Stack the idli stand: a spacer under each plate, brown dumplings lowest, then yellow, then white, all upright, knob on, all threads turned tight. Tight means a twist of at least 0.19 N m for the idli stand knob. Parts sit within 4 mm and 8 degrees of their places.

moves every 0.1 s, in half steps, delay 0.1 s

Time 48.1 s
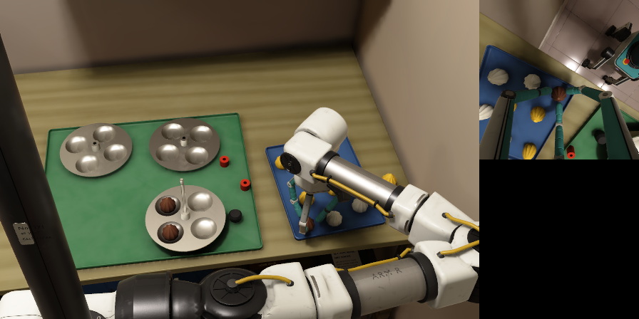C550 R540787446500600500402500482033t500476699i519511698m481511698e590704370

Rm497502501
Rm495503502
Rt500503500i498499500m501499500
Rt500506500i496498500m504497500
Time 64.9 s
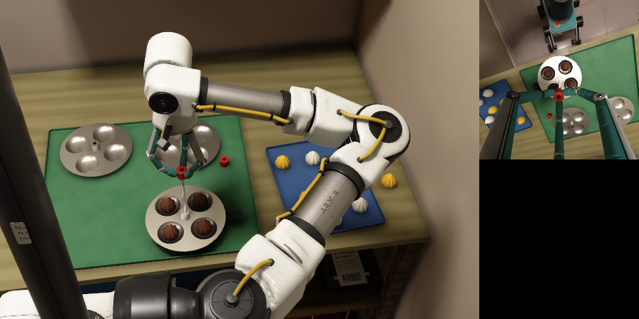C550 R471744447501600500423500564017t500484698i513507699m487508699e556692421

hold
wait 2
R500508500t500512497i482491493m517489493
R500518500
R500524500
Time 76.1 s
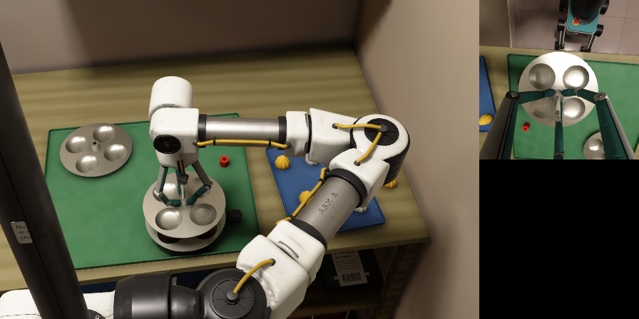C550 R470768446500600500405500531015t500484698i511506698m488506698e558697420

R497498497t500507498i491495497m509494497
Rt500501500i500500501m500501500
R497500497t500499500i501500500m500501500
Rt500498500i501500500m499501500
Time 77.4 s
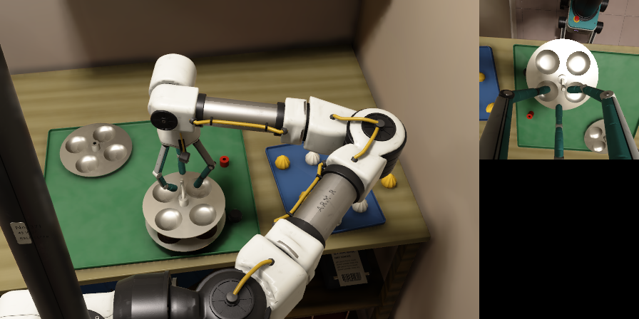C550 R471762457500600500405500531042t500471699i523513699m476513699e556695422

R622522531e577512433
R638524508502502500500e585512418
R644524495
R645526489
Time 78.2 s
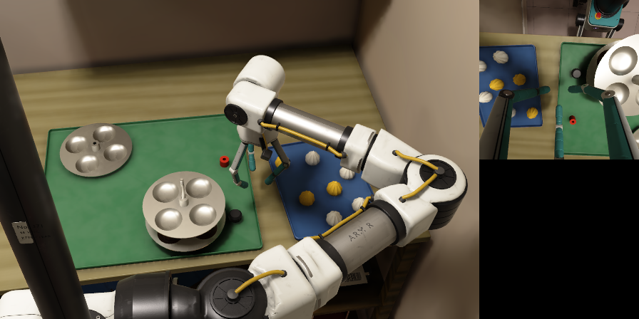C550 R513770463499600500405499533044t500471699i525514699m475514700e578700398

R629544506
R607544511
R582534510500502498500
R548522506e509496482
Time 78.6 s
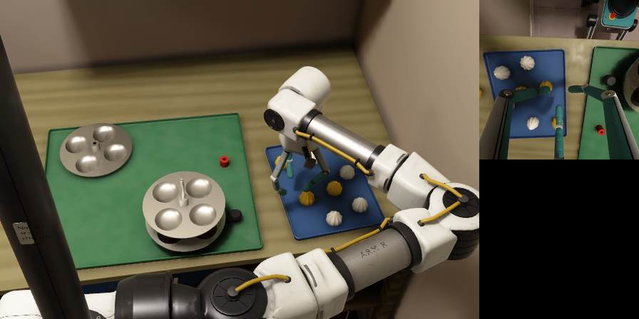C550 R534777464500600500406500533044t500471699i525514699m475514700e584702386

Re504496491
hold
hold
R499496498500500500500
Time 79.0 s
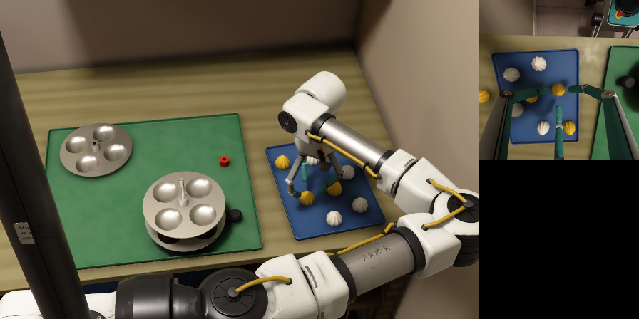C550 R540780464500600500406500534044t500471699i525514699m475514700e585702384

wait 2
R498512500
R498528500t500503500i498499500m503499500
R499542498m504498499
R500544498t500506499i493496499m508496498
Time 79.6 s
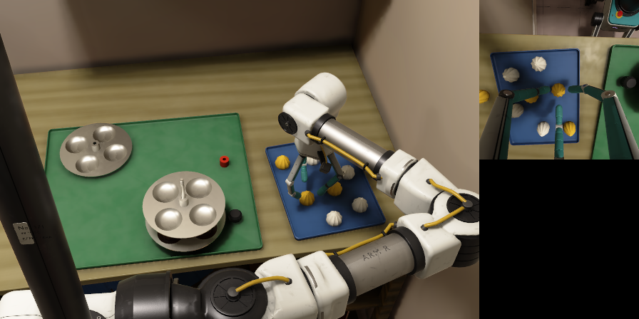C550 R540782465500600500406500534043t500472699i524514699m476514700e585702384

R501536496t500501500i500500501m500499500
R499524498t500504499i496497499m504497499
R499512498t500498501i501501501m497502501
hold
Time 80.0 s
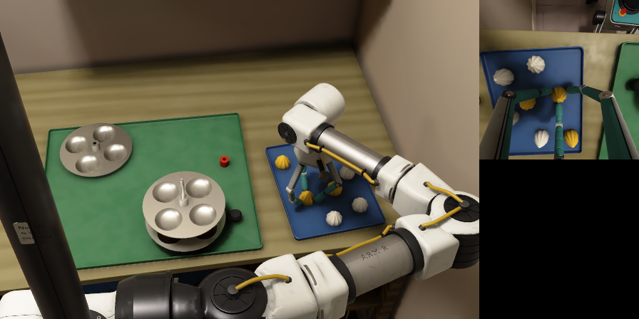C550 R541789464500600500406500534034t500477699i521512699m480511699e585704385

hold
Rt500503500i498498500m502499501
Rt500506500i495497500m504498501
Rt500506500m504497500
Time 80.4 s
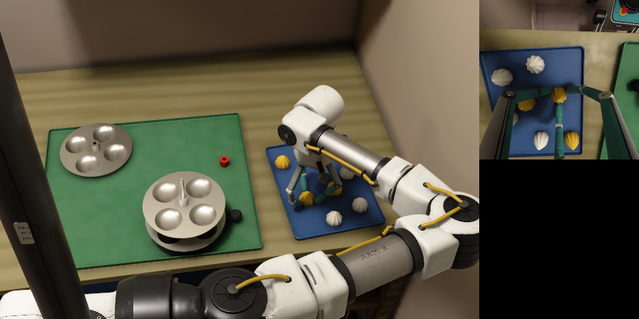C550 R541789464500600500406500534036t500476700i521512700m479512700e585704385

Rt500502499i497498499m503498499
Rt500506498i492495497m509495497
hold
Rm507495497
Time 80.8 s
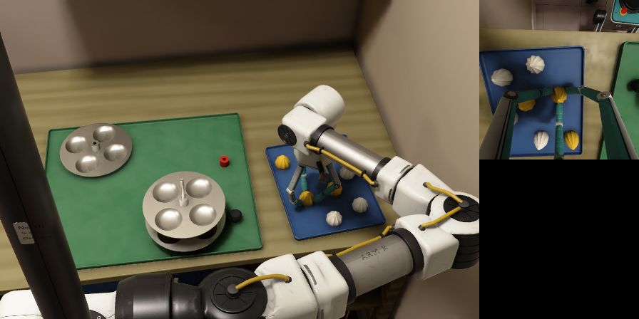C550 R541789464500600500406500534030t500478700i518511700m481511700e585704385

hold
hold
R491478494m507496498
R480456489
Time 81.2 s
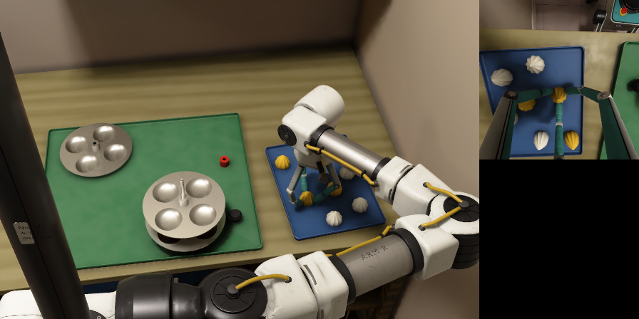C550 R541789464500600500406500534030t500479700i518510699m481511699e585704385

R456434479
R432426466
R408426456
R392430448
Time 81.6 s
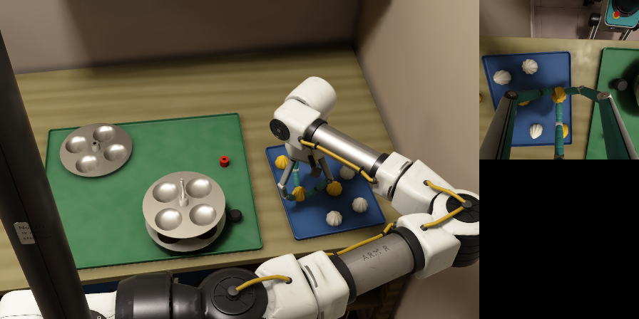C550 R534780461500600500406500534029t500479700i518510699m482511699e585703385

R385432442e487480528
R382434437e483478535
R385430434e480474536
R390426431e478476540
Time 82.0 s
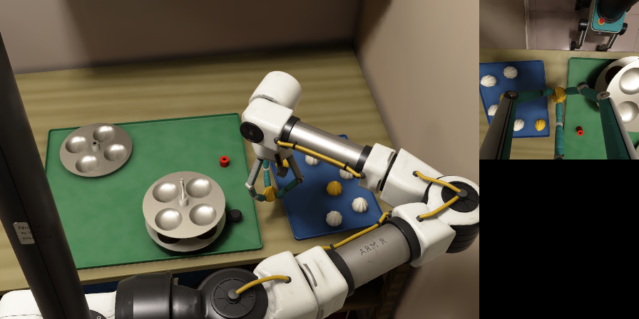C550 R515769452500600501406500534029t500479699i518510699m482511699e583700389

R391422433e475470543
R392418440e463466555
R387418451e455460565
R382420462e440454575
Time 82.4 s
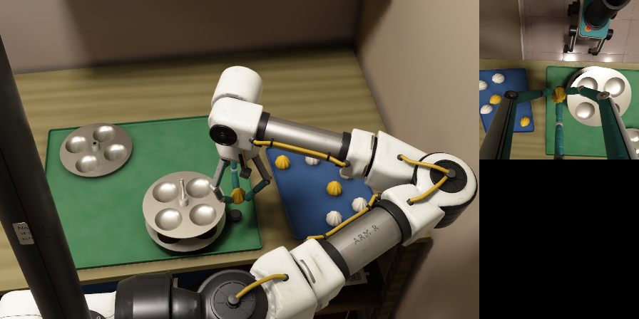C550 R498757442500600501406500534029t500479699i518510699m482511699e578695397

R375426470e430452581
R374436476e417450582
R379470482
R390510485
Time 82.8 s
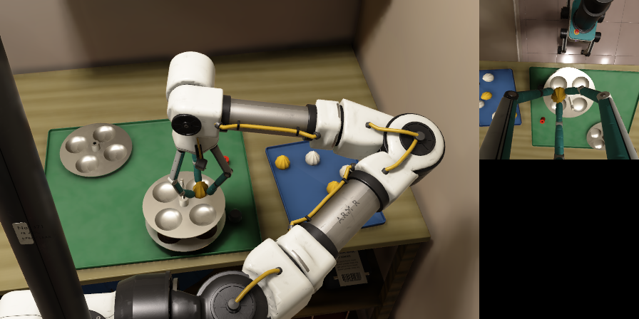C550 R481747438500600500406500534028t500479699i518510699m482510699e566687411

R414558489
R438590491
R463602493
R481596495
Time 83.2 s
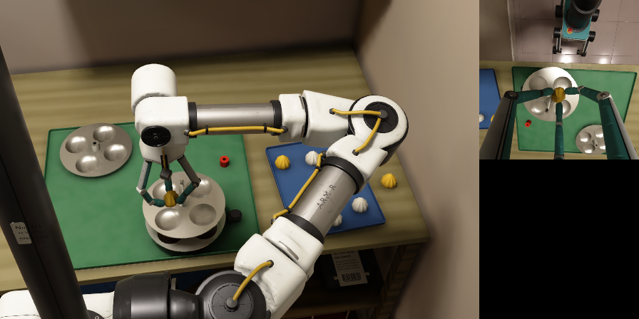C550 R465752436501600500406501534028t500480699i518510699m482510699e555687422

R491578496
R495558497
R497536497
hold
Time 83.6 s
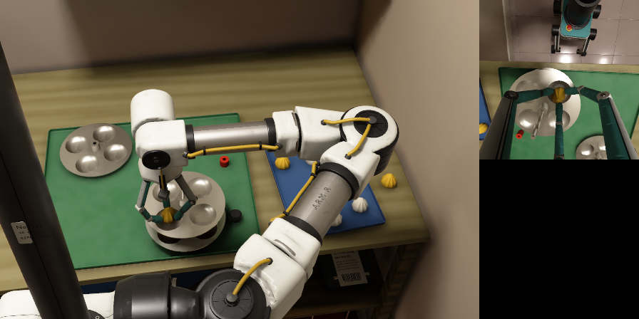C550 R463767436500600500406500534028t500480699i518510699m482510699e553696424

hold
hold
hold
Rt500502499i497498499m503499499
R497500497t500499500i500500501m500500501
